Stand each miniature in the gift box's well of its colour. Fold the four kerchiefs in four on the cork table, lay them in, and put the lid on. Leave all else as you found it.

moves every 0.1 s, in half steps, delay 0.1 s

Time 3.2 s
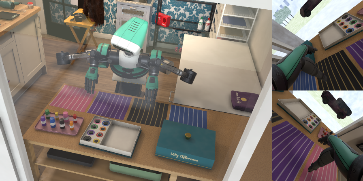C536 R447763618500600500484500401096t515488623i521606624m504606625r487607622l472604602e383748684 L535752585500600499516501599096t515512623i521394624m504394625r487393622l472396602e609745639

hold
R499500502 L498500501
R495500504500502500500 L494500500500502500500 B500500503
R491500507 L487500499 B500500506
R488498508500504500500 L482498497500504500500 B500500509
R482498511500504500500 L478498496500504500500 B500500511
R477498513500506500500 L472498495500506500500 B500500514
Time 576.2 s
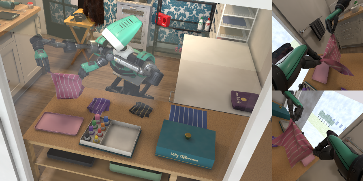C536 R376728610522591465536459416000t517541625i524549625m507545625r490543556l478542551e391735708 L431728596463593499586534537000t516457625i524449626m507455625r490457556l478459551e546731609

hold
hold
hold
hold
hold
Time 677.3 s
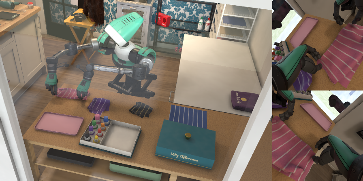C536 R377787632504600502503502400030t515525625i523569625m507569625r490540566l479539559e388756736 L425786625506599516552483584018t515470624i524436625m506436625r490459564l478461558e522735629

hold
hold
R505498509502498501500t500507500i500496500m500495500e496490509 L503498510500504500500t500499500i500501500
R508496521507494502500 L507496519502508499500t501496499i499503499m500502499
R514492536511490501500t500507500i500496500m500495500 L510494530501514498500t500499500i500502500m500502500
R518492543513488501500t500504500i500495500m500495500 L515494537503518497500t500498500i500501500m500501500
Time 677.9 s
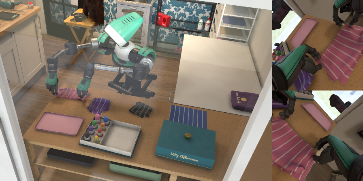C536 R377787633503600504505504400022t515529625i523566625m507566625r490540566l479539559e387754737 L426784627506598517554483582016t515469624i524437625m506437625r490459566l479461559e523734629

R521490546515488500500m500496500 L514496544503520497500t501492498i500504499m500503499r500500498l500500498
R519490547515486502500i501500500m500499500 L516496543503522497500t500500501i500501500m500501500r500501501l500500501e514494498
R521490546515486502500t500506498i500498499m500498499r500500499l500500499 L516496541503522497500t500499500i500501500m500501500r500501501l500500501
R520494549515486502500t500501500i500498500m500499500r499500500l500500501 L513498540503522497500t500494498i499504499m500504499r500500499l500500499
R521502546513488501500t500499500r500500501l500500501 L509506539504514499500t500499500i499500500m500500501r500499500l501500500
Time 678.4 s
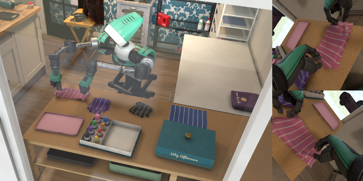C536 R382785645500599515516515402012t515534624i524562625m506561625r490540566l479539559e385753742 L430783636512598517567479571011t515466624i524440625m506439625r490460566l479461560e526734628

R520510542511492501500r500500501 L506518536502508499500t500495499i500502500m500502500r500500499l500500499
R518520534506496500500 L503526526t500504502i501498501m500499501r500500501l500500501
R513526523 L503528518t500504502i501498501m500499501
R506526513 L503524510
R502522506 L501518504i500499500m500499500
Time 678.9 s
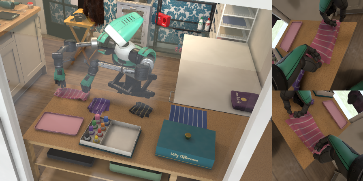C536 R386788655498598522521522405012t515533624i524560625m506560625r490540566l478539560e383754748 L431788644514598517572478566008t515464624i524441625m506441625r490460566l479461559e526735628

Lt500501500
R502504499 L500502500
hold
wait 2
R500502500 L500502500
R500504500 L500504500
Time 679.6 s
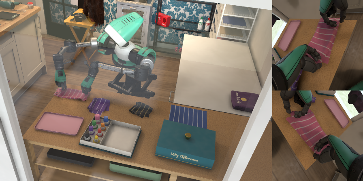C536 R387791655498597522521522405012t515533624i524560625m506560625r490540566l478539560e383756749 L431790644514597517572478566012t515467625i524440625m506440625r490460566l479461559e526737628

L500504500
L501502502
R497500503 L498500507
R493500504 L494500510
R491500505 L491498513
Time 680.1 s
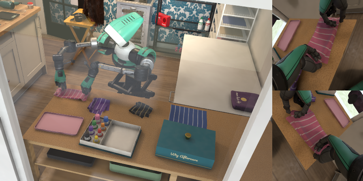C536 R386792655498597522521522405012t515533624i524560625m506560625r490540566l478539560e383756749 L431791645514597517572478566012t515467625i524440625m506440625r490460566l479461559e525737628

R491498505 L491498513
R491498505 L493498512
R491498505 L493500512e489492505
R491500505 L493500512
R491500505 L491498513
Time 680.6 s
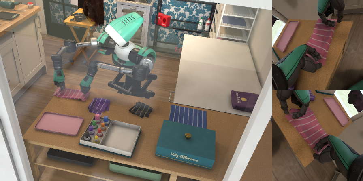C536 R384791656498597522521522405012t515533624i524560625m506560625r490540566l478539560e383756750 L429791648514597517572478566012t515467625i524440625m506440625r490460566l479461559e523736628

R491500505 L493500512
R492498502 L493500512
R492498502 L493500512
R492498502 L493498512
L494498508
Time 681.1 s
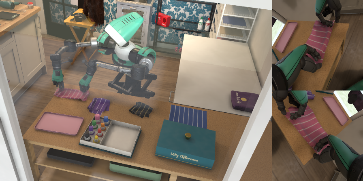C536 R382791657498597522521522405012t515533624i524560625m506560625r490540566l478539560e383756751 L427791651514597517572478566012t515467625i524440625m506440625r490460566l479461559e520736629

hold
R501500502
hold
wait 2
R500484500500506500500t500494500i500506500m500506500 L501492502500502500500t500505500i500495500m500495500
R498468499500514500500t500489500i500511500m500512500 L501484502498506501500
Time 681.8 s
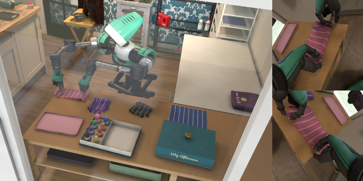C536 R381792657498597522521522405012t515533624i524560625m506560625r490540566l478539560e383756751 L426791652514597517572478566012t515467625i524440625m506440625r490460566l479461559e519736630

R492458494502524499500t500484500i500516500m500516500e500474494 L502472499496512501500
R489462489502530499500t500484500i500516500m500515500 L504468499494516502500
R489472489504536499500i500510500m500510500 L507472494497516503500
R491484490506538498500 L508480492497516503500
R491490490506538498500 L508486492497518503500
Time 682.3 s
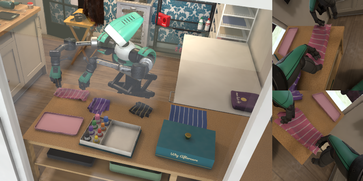C536 R379784656504597524501524403050t515514624i524580625m507580625r490540566l478539560e383751749 L427785651514598513578481559021t515471625i524435625m506435625r490460566l479461559e521734630

R491492490506536498500 L507490494497518503500
R491492490506536500500 L507494494499518504500e519502495
R491492490506536500500 L507496494499518504500e519502495
R490492488506538500500 L506496492499518504500e519504495
R489492489506538498500 L507496494499518504500e517506495
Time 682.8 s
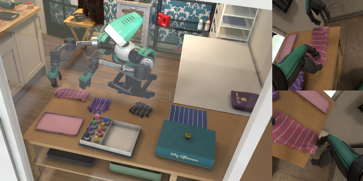C536 R377782653513596526471529409053t515512624i524581625m507581625r490540566l478539560e384749745 L429783649513599509587484547021t515471625i524435625m506435625r490460566l479461559e526734628

R489492489506538498500 L507496494499518504500
R489494491506536498500 L509498493499518504500
R491494490506536500500 L506498492499518504500
R490494488506536500500 L507496490499516504500
R493494490506538500500 L508496492499518504500
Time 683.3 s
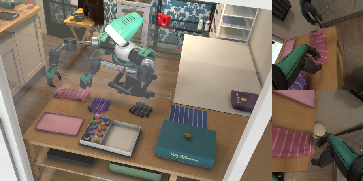C536 R375780650523594525444534425053t515512624i524581625m507581625r490540566l478539560e386747740 L430783647511599506594488533021t515471625i524435625m506435625r490460566l479461559e530736627

R493494491506538498500e512484476 L508496492499518504500
R493494491504536499500 L509498493497518503500
R492496492503536497500 L508496492497518503500
R492498492503536495500 L508498492499518504500
R493496491502538491500 L506498492499516504500
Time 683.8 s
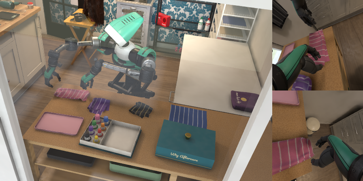C536 R373779648532592521424538448053t515512624i524581625m507581625r490540566l478539560e389744734 L432782645509600503598491518021t515471625i524435625m506435625r490460566l479461559e534739626

R496496493502538491500 L507498494499516504500
R496498495502536491500 L507498494499518504500
R495498497502536493500 L507498494499518504500
R497500497502536491500 L507498494499518504500
R499500496502536491500 L507498494499518504500
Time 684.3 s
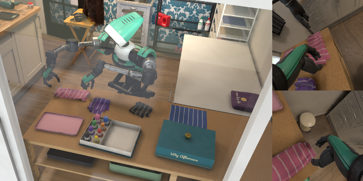C536 R372778646544589510414545475053t515512624i524581625m507581625r490540566l478539560e392743729 L433782643505600501600495503021t515471625i524435625m506435625r490460566l479461559e538741625

R499500496502536491500 L506500492499518502500e512504499
R499498496502536493500 L508502492499518504500e510506499
R497498497502536493500 L508504492499518504500e512510499
R499500498502534493500 L507506494501516504500e510510499
R499500498500530494500 L503506497501514504500
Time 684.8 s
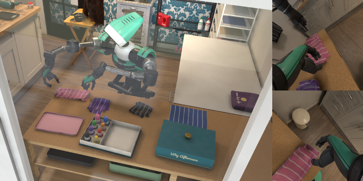C536 R372778644551586496414551504053t515512624i524581625m507581625r490540566l478539560e394743725 L435782641502600499599498487021t515471625i524435625m506435625r490460566l479461559e541743625

R499500498500522494500 L502506499501510502500
R499500498501516496500 L501504502501506502500
hold
hold
hold
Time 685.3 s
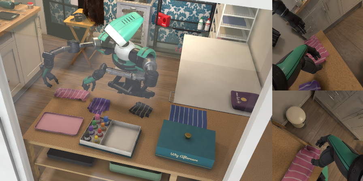C536 R372779643553584488418555519053t515512624i524581625m507581625r490540566l478539560e395743724 L435784641500600500598500479021t515471625i524435625m506435625r490460566l479461559e542745625

R501498502
L500500500500502500500
L500504500
L500508500
L500516500
L498522501
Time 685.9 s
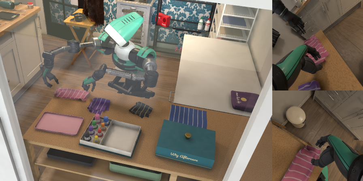C536 R372778643553584488418555519053t515512624i524581625m507581625r490540566l478539560e395743724 L435785641500600500598500478021t515471625i524435625m506435625r490460566l479461559e542745625

L498526499
L498526499
L499522498
L500516500
L500508500
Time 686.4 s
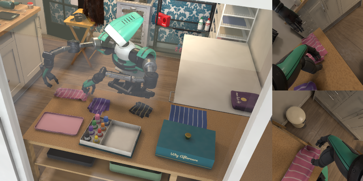C536 R372778643553584488418555519053t515512624i524581625m507581625r490540566l478539560e395743724 L434791640500600500598500478021t515471625i524435625m506435625r490460566l479461559e542748625

hold
hold
Lt500495500i500502500m500503500
Lt500493500i500504500m500505500
Lt500493500i500504500m500505500
Lt500494500i500505500m500505500
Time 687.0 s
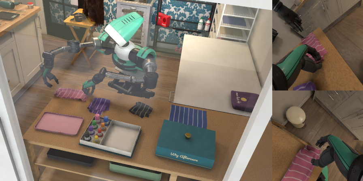C536 R372778643553584488418555519053t515512624i524581625m507581625r490540566l478539560e395743724 L434791640500600500598500478013t515467625i524438625m506439625r490460566l479461559e542749624

Lt500495500i500505500m500505500
Lt500495500i500505500m500505500
Lt500494500i500505500m500505500
Lt500493500i500505500m500505500
Li500505500m500506500
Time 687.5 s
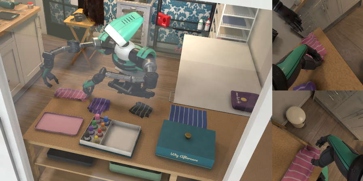C536 R372778643553584488418555519053t515512624i524581625m507581625r490540566l478539560e395743724 L434791640500600500598500478000t515459625i524444626m507445626r490460566l479461559e542749624

Lt500494499i500506499m500507499
Li499507498m500507498
Lt500492498i499504499m499504498
Lt501486496i498504499m499506497r500500499l500500499
Lt501481494i498506498m498509495r500500497l501500497
Lt502478493i498507497m499510495
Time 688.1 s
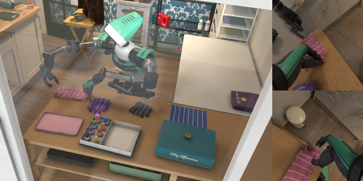C536 R372778643553584488418555519053t515512624i524581625m507581625r490540566l478539560e395743724 L434791640500600500598500478000t515460626i524448626m507447627r490460565l478461559e542749624

L502500501r500500497l501499497
Lr500500497l501500498
Ll500500498
L502500499r500500497l500500498
Ll500500498
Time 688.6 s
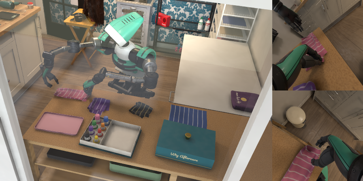C536 R372778643553584488418555519053t515512624i524581625m507581625r490540566l478539560e395743724 L435791640500600500598500478000t515459626i525448626m507447627r490460561l479461555e542749624

Lr500499497l500499498
Ll500499498
L502500501
Lr499499499l500499499
Ll500499499
L500500500
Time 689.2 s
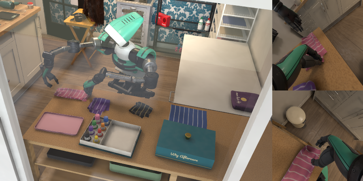C536 R372778643553584488418555519053t515512624i524581625m507581625r490540566l478539560e395743724 L435791640500600500598500478000t515459626i525449626m507447627r490458557l478459551e542749625

Lr500499499
hold
Lr500499499
L500498500
L499494502
L497490505
L497486511
L494486514500498500500
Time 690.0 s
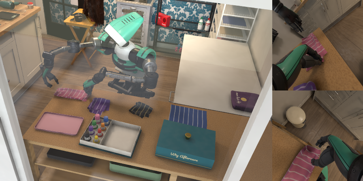C536 R372778643553584488418555519053t515512624i524581625m507581625r490540566l478539560e395743724 L435790641500600500598500479000t515459626i525448626m507447627r490457556l478458551e542748625

L493490519500494500500
L491496519500492500500
L491500521500492500500
L491502521500492500500
L493502519498494501500
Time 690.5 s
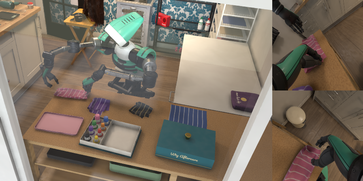C536 R372778643553584488418555519053t515512624i524581625m507581625r490540566l478539560e395743724 L433789645500600500599500484000t515459626i525448626m507447627r490457556l478458551e540747625

L494502516500494500500e490492501
L495500512500496500500e496488501
L498500507e496494501
hold
L501502502
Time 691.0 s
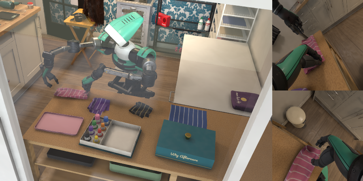C536 R372778643553584488418555519053t515512624i524581625m507581625r490540566l478539560e395743724 L431789648500600500599500487000t515459626i525449626m507447627r490457556l478458551e538745625

hold
hold
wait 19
L502500501501500502500
L506500500501500504500
L509502502500502508500
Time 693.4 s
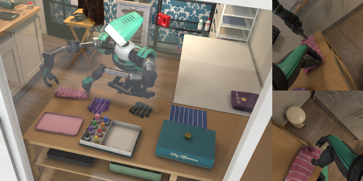C536 R372778643553584488418555519053t515512624i524581625m507581625r490540566l478539560e395743724 L431790648499600500599501487000t515459626i525448626m507447627r490457556l478458551e538746625

L511502501501504510500
L513504501501504510500
L512504499503502510500
L508502500502502508500
L506500500
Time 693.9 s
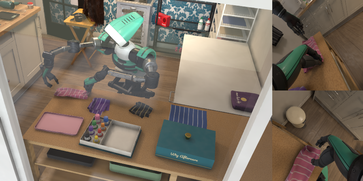C536 R372778643553584488418555519053t515512624i524581625m507581625r490540566l478539560e395743724 L434791648491600501598509485000t515459626i525449626m507447627r490457556l478458551e544748625

L502500501501502502500
hold
hold
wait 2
L504500501t502482494i498506498m498509495
L506500500t501492497i499499499m499502497r500502502l500500502
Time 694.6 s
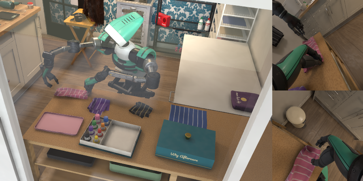C536 R372778643553584488418555519053t515512624i524581625m507581625r490540566l478539560e395743724 L434791648490599502598510484000t515459626i525449626m507447627r490457556l478458551e546749625

L510498499t501505499i500490501m500493498r500502506l501503505
L510496499t501510499i500489500m500490499l501502508
L510490499t500513498i499490499m500490499
L510484499t500508499i499496499m500495500r500500502l500500503
L510472499r500500502l500500501
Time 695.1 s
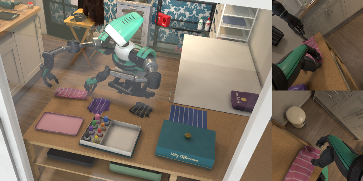C536 R372778643553584488418555519053t515512624i524581625m507581625r490540566l478539560e395743724 L436790648490599502598510484014t515467625i524438625m506438625r490459562l479461558e548749625

L510466499r500500502
L508472500r500500502
Lr500500502
Lr500500502
hold
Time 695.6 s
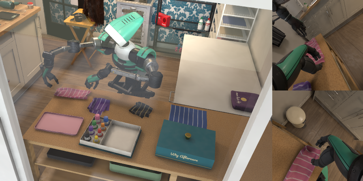C536 R372778643553584488418555519053t515512624i524581625m507581625r490540566l478539560e395743724 L438784648490599502598510484019t515470624i523437625m506436625r490460565l479461559e550747625

hold
L509484495499496496500
L520468488498492492500
L534452480499490488500
L544448473498488486500e527466507
L557452466499482488500e540474510
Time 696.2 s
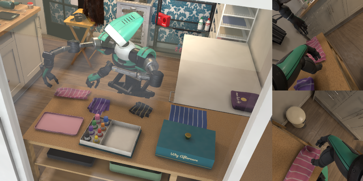C536 R372778643553584488418555519053t515512624i524581625m507581625r490540566l478539560e395743724 L442780646494600500599506488019t515470624i523437625m506436625r490460566l479461559e551745625

L563464464500476492500e553488512
L568476462501474496500e564502515
L572480461500476500500e572504521
L574486461500476500500e573506525
L574484459499476498500
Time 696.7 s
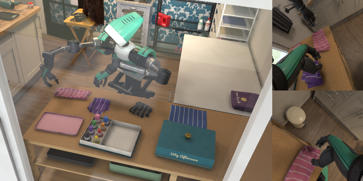C536 R372778643553584488418555519053t515512624i524581625m507581625r490540566l478539560e395743724 L458771636499600500600501507019t515470624i523437625m506436625r490460566l479461559e565742629

L574484459499476498500
L572484459499476498500
L566486463500478500500
L557488467500480500500
L543490476500486500500
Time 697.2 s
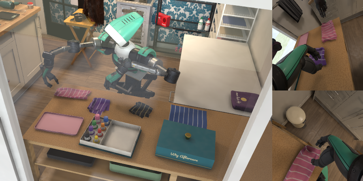C536 R372778643553584488418555519053t515512624i524581625m507581625r490540566l478539560e395743724 L476767626499600500596501528019t515470624i523437625m506436625r490460566l479461559e581744637

L531494483499490498500
L516498491
hold
hold
hold
